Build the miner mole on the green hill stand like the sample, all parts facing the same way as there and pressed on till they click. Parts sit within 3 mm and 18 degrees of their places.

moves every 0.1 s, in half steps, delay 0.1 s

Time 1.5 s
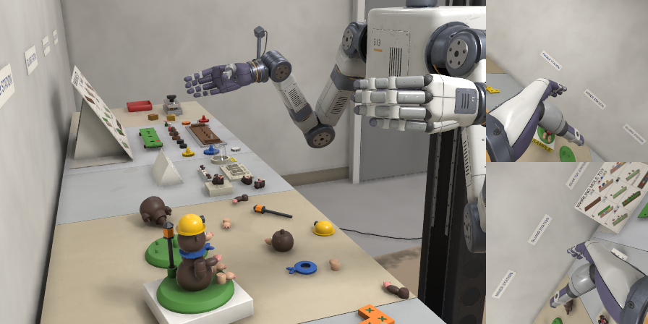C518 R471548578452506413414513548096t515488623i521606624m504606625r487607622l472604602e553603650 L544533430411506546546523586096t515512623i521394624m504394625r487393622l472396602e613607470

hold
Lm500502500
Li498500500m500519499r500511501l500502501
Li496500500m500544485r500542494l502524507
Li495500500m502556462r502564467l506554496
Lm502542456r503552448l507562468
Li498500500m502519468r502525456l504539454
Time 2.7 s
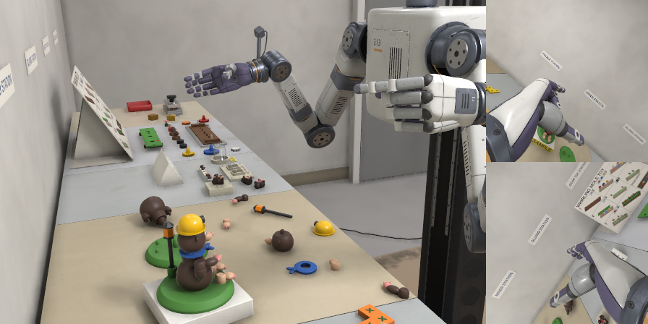C518 R471548578452506413414513548096t515489623i521604625m504606625r487606622l472603603e553603650 L544533430411506546546523586070t515511623i515396624m506457575r490460568l479461560e613607470

R488488474519488495500t500515501i500487501m500488500r500489500 L480492526490508477500t500485501i500515501
R481510458527484494500t500513500i500488500m500488500r500489500l501490504 L473504533487510470500t500487500i500513500
R477536445533482493500t500513500i500489500m500488500r500488500l500487502 L468516540482512466500t499487500i500513500
R474550437533482493500t500512500i500490500m500488500r500488500l500487501 L463524547480512465500t500487500i500512500
R473556435533482493500t500511500i500490500m500488500r500488500l500490500 L461530549480512467500t500488500i500512500
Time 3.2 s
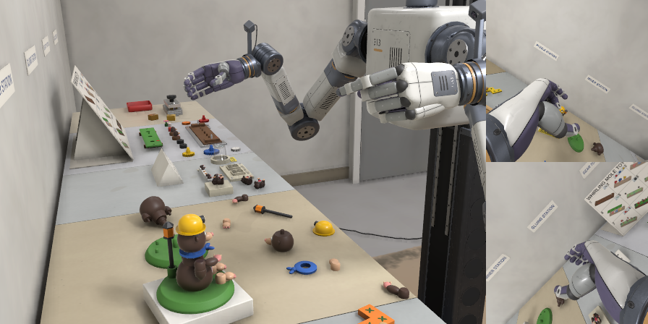C518 R468549570461523411410509542062t515509624i521584626m504587625r488587622l473588610e540597651 L540534437417526550555521581040t515491624i515416625m506456574r490460567l478461560e617601460

R473560435533482493500t500504500i500498500m500499500r500494500l500498499 L458536553478512467500t500490500i500511500
R476558437536482494500t501514498i500493499m500497499r500495500l500497500 L456540556476512467500t500492500i500505500
R476556441536482496500t500501500i500497500m500499500 L453542560476514467500t500498500i500504500
R480544453536484496500t501511498i500491499m500493499r500498500e454470479 L453544560477514469500t500497500
R484532464534484498500t499496500i500500501m500497500e455466483 L453546562475514470500t501497499i501506499r500500499
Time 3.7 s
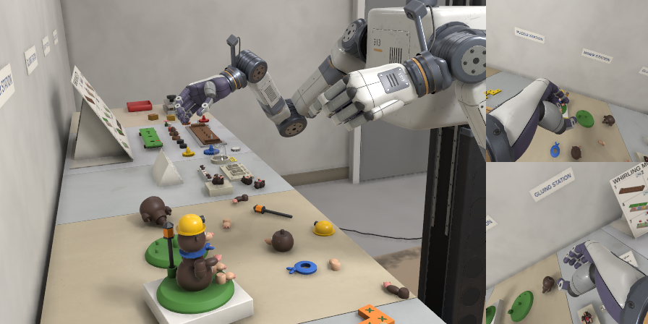C518 R463564555476550417404503529037t516523624i521574625m504578625r488576622l473577609e529592646 L530544450434557550569517571020t515477624i515428625m506457574r490460567l478461560e620593449

R490518477528488499500t500497500i500501500 L452550565473514472500t501489497i502513497m500500497r500500497l501500498e473458460
Rt499494501 L452550565473514472500t500496499i500504499m500499500r500500499l501500500e461458462
R500502498504498499500t500497501 L450552567471514474500t500493499i500506499m500500498r500500498l500500498e448460468
L450552567471514474500t499506502i498492502m500500502r500500501l500500501e435462474
L450554567470516477500e421476490
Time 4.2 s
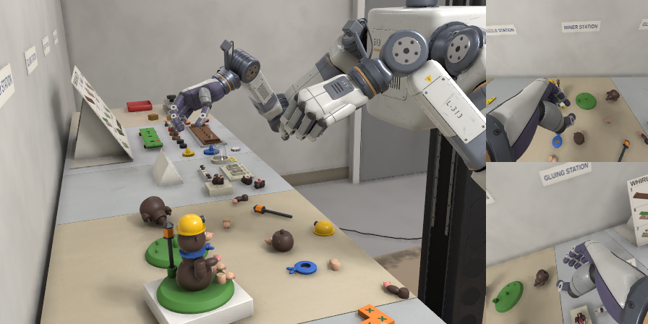C518 R461569550483564425402500522040t515519624i521574625m504575625r488575622l473577609e522587643 L518558467459582539581513557007t515469623i516438624m506456572r490460565l479461558e613582440

L450554567470516477500i499494501
L450554567470516477500
L452554567468516477500
L452554567468516479500
L454556566467516481500
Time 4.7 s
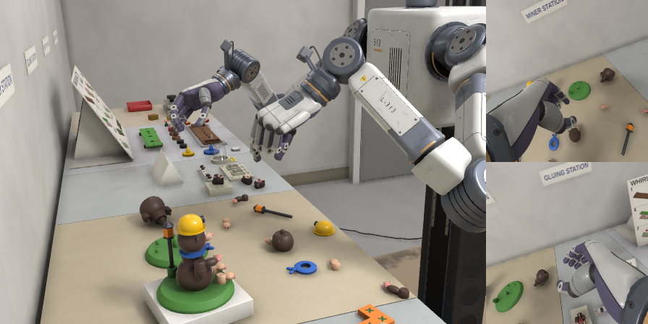C518 R461569550483564425402500522040t515519624i521574625m504575625r488575622l473577609e523587643 L507571482481596520590509543017t515476625i515431625m506457574r490460566l479461559e592578441

L454554564467516483500
L455552562465516483500
L457552560465516485500
L461552559465518485500
L462550555466518487500
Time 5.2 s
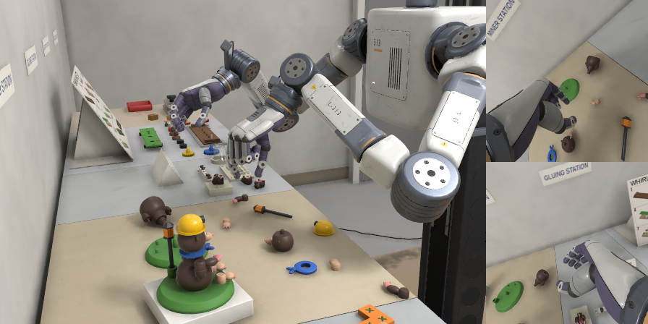C518 R461569550483564425402500522040t515519624i521574625m504575625r488575622l473577609e523587643 L497583495495600495595506530017t515476625i515431625m506457574r490460566l479461559e572578451

L464546550466518487500
L467544548464518490500
L469544544464518490500
L474542539464518492500
L477540532465518494500
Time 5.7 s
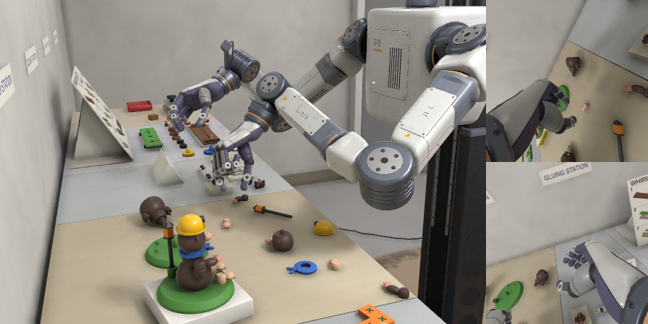C518 R461569550483564425402500522040t515519624i521574625m504575625r488575622l473577609e523587643 L488596506503593463599502512017t515476625i515431625m506457574r490460566l479461559e559577462

L483536523467516495500
L486534514473514496500
L491526506481510497500
L496514503
hold
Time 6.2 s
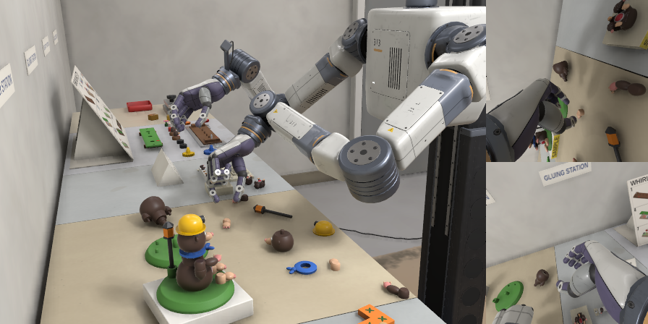C518 R461569550483564425402500522040t515519624i521574625m504575625r488575622l473577609e523587643 L484603510501582442600500501017t515476625i515431625m506457574r490460566l479461559e553576469

hold
L500510490e506498489
L500524478500498502500e513502482
L499532470
L499536472502498502500
L500532476
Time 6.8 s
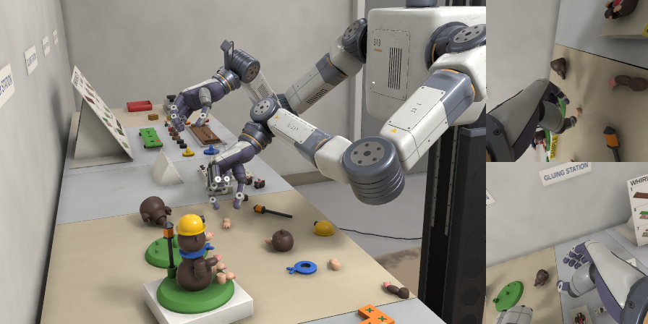C518 R461569550483564425402500522040t515519624i521574625m504575625r488575622l473577609e523587643 L484607507500582442600500501017t515476625i515431625m506457574r490460566l479461559e555576466

L501528482
L500522488
L501518492
hold
Lt501500500
